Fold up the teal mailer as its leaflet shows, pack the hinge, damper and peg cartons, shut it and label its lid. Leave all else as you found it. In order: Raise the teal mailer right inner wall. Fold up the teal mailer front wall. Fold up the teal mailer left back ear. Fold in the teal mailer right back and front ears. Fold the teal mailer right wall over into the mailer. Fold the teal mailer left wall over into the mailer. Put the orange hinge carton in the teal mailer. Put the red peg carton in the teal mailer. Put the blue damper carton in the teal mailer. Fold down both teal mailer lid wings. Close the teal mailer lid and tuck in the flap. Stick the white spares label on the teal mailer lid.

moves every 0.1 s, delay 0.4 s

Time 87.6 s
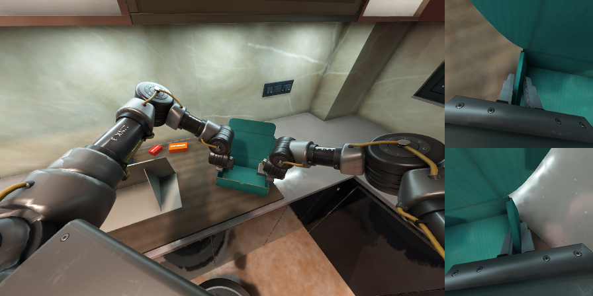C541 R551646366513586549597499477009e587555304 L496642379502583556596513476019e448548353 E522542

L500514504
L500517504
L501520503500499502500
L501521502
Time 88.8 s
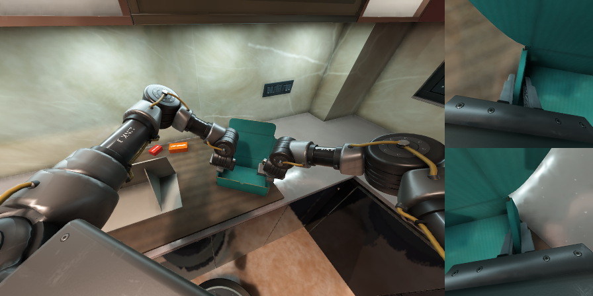C541 R551646367513586549597499477009e587555304 L495645379498584555596518477018e450550353 E522542

L502512504502501497500
L502512505501501496500
L502513505502501495500
L502515504502502496500
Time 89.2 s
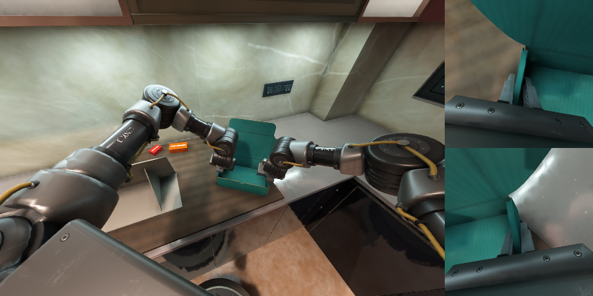C541 R551646367513586549597499477009e587555304 L495645379498584554596517477018e450550353 E522542

L501517504502502497508
L501517504
hold
L500515505504502499500
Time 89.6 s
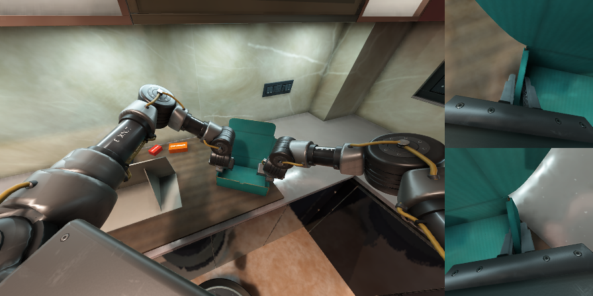C541 R551646367513586549597499477009e587555304 L495645379502585553597512478015e446550353 E522542

L500515505
hold
hold
hold
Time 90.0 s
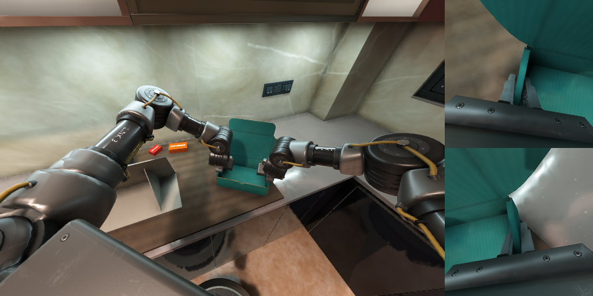C541 R551646367512586549597499477009e586555304 L495645379504586552597509478016e444551353 E522542

L500513504505502500510
L500512504505502501508
L500512504505502503500
L500511504506502505500
L499512504506501506500
L499513504506500506500
L500515504506499504500
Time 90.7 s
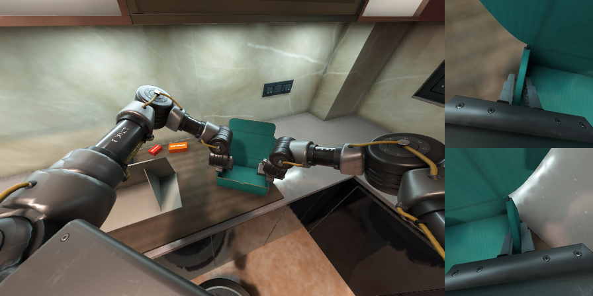C541 R551646366513586549597499477009e587555304 L495645378503586551597510477025e445550353 E522542

L501517504506499502500
L501519504
L501520504
hold
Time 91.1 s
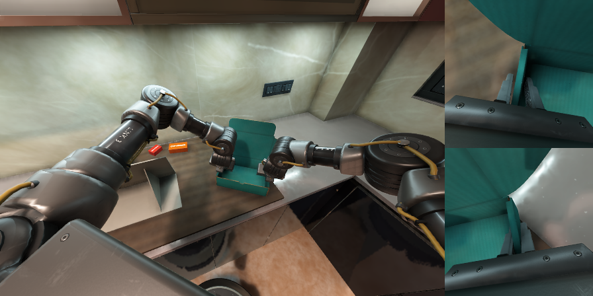C541 R551646366513586549597499477009e587555304 L495646379498585552595518475024e449550353 E522542

hold
hold
L502519504
L503519503
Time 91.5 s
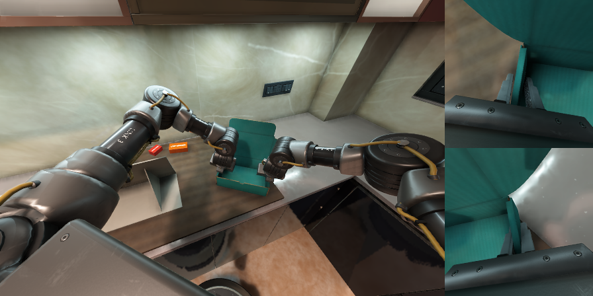C541 R551646367513586549597499477009e587555304 L495646379496586551595519474024e450551353 E522542

L503519502
L503520502
hold
hold
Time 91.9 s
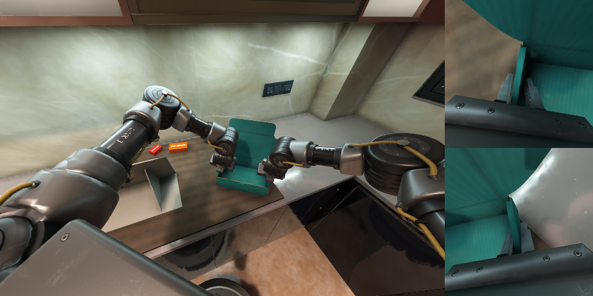C541 R551646366513586549597499477009e587555304 L495646378497586550595519474024e450551353 E522542

L501518504510497499507
L500518505511497499500
L499518505
L498519505
L498519505510497500500
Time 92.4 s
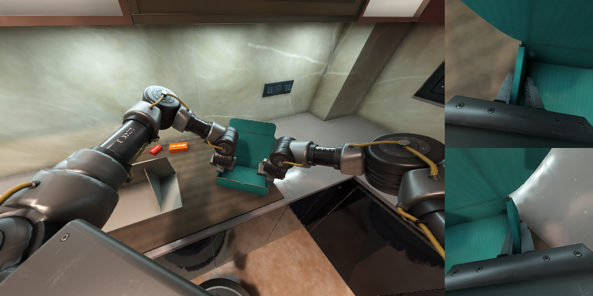C541 R551646366513586549597499477009e587555304 L496646378497587550594518473025e450551353 E522542

hold
hold
L500510505510497500506
L500502506511497501500
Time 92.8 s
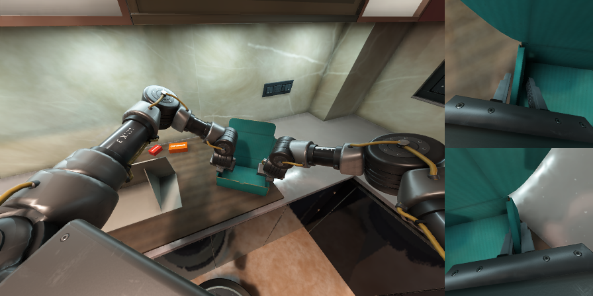C541 R551646366512586549597499477009e587555304 L495646378498586551594518473032e449551353 E522542

L501496508513498504500
L501493510514499506500e530500495
L501495511513500507500e532499494
L500498511511500508500e531498492
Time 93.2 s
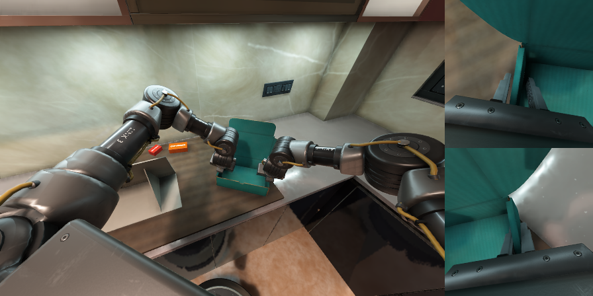C541 R551646366513586549597499477009e587555304 L495645378497585552594520474035e450550353 E522542

L500505508507500506500e526500493
L499512505e516505496
L499517504e508509498
R503511503 L499519503e506512499
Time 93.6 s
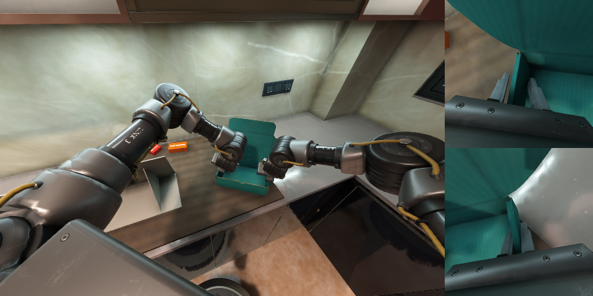C541 R550645366512586549597499477009e586554304 L495642380490577563592531477038e458549351 E522542

L499521504
L498522504
L498521504504499499500
hold
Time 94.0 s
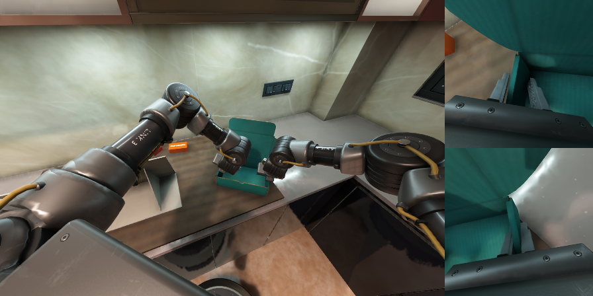C541 R551645366512586549597499477009e586555304 L496643381487575565590536477038e465548350 E522542

hold
hold
hold
L498509506
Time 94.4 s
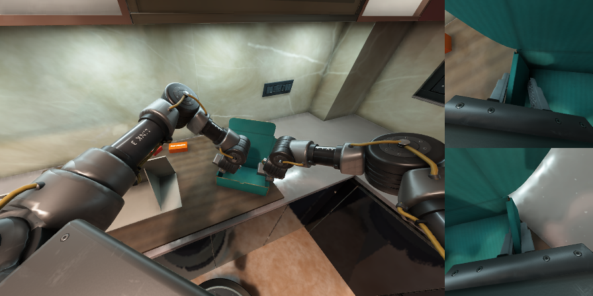C541 R551645367512586549597499477009e586555304 L496644381487577563590535475038e464548350 E522542

L498501506
L498496506
L497493506
L495493506
L493496505
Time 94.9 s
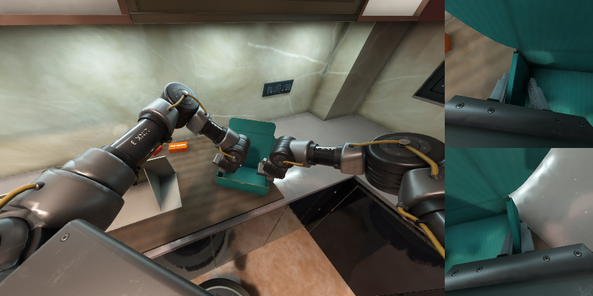C541 R551645366512586549597499477009e586554304 L495644381487578562590535475038e463547350 E522542

L494499504
L495500504
hold
hold
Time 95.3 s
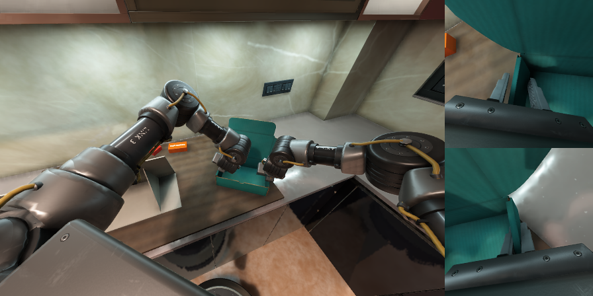C541 R550645366512586549597499477009e586554303 L494640381487574566591536478038e463546349 E522542

hold
L497506503
L497511503
L497514503
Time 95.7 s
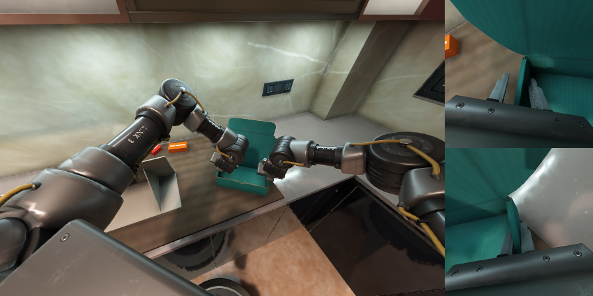C541 R550645366512587549597499477009e586554303 L493640381488574566591535478039e462545350 E522542

L497517503
L497519503
L497521504
L497520504
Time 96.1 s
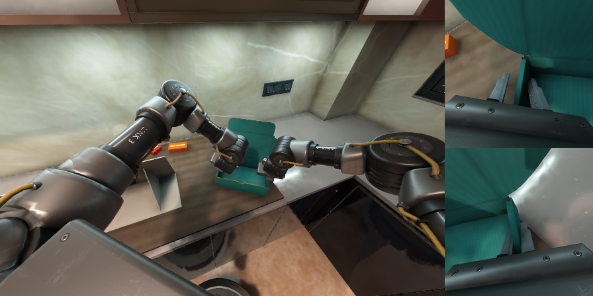C541 R550645366512587549597499477009e586554304 L493641382488574567591535477038e462546350 E522542

L497521504
hold
hold
hold
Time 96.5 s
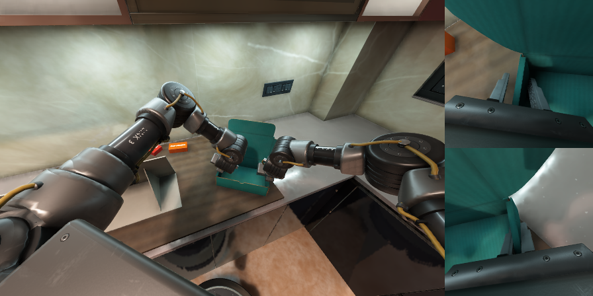C541 R550646367512586549597499477009e586555304 L493643382488576564591534476038e461547351 E522542

hold
R504508503505500498521 L501511503508499500520
R505505503506501499500 L504505501508499499500
R505504503 L506499499506498495500
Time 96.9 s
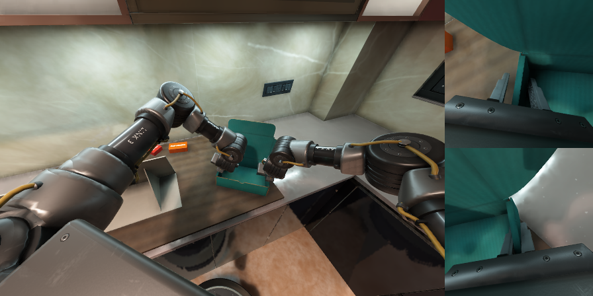C541 R550645367512586549597499477009e586555304 L493644381488578562591534475038e461547351 E522542

R504502502505501499500 L505493498502498490500
R502490499501500500500 L502482496495497486500e467480505
R500474495497500501500 L499469492487497483500
R497458489494499502500 L495455488483499485500
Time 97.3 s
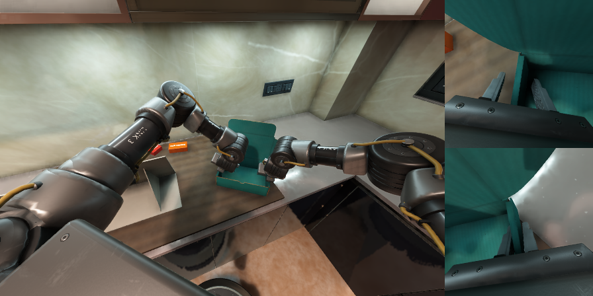C542 R551645366512586550597500476030e588554303 L495642380489578562591532476058e461546350 E522542

R499452482491499504500 L487449488483503489500
R509455476490499509500 L473463502487511495500
R521461472491499513500 L459484518491520500500e429492490
R530468469492498516500 L451500530494525503500
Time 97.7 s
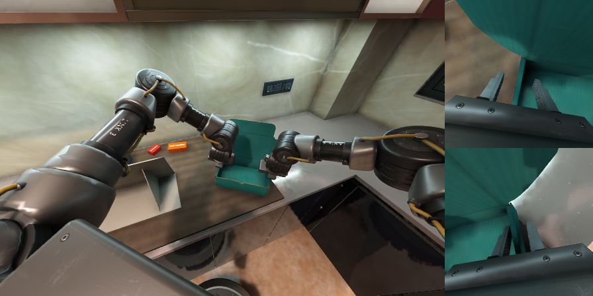C542 R550638363511588547597500476030e588550301 L494634377501585552596513477058e448540350 E522542

R531471469493498517500e560487461 L450506532497526503500
R530474470493498517500e553490460 L449508532498526503500
R526476472494498515500e544495462 L448508531499526503500e457518488
R522481476494498512500 L447508532500526502500
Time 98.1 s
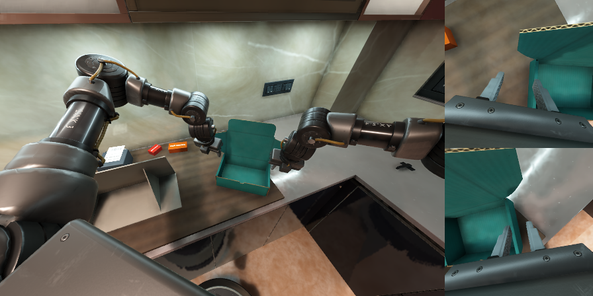C542 R556620354499593536597510477030e600538297 L482622380514592536591503458058e422531348 E522542

R516486484496499509500 L448509532500526501500
R509493492497500506500 L450508533501526501500
R503498497 L452508531501525500500e492513498
R501500499 L457507527502522500500
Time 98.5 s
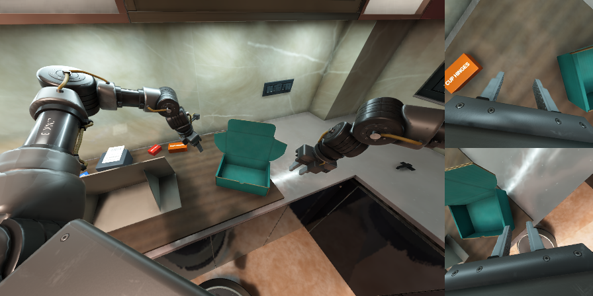C542 R568609342476593526593530478030e625534279 L457626394522594525566505425058e397537341 E522542

L463507523502519500500
L471505518502515500500e508510505
L478503514501511500500
L487502508501507500500
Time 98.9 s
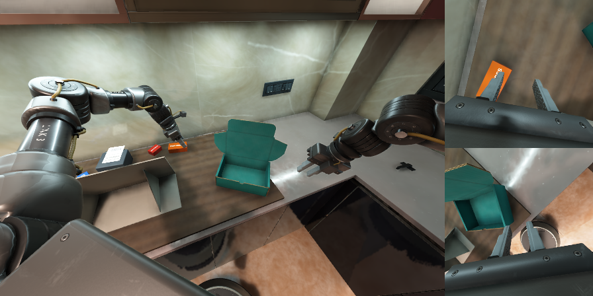C542 R571607339471593524591534477030e628534275 L439628405529594518540505409058e393541339 E522542

hold
hold
hold
hold
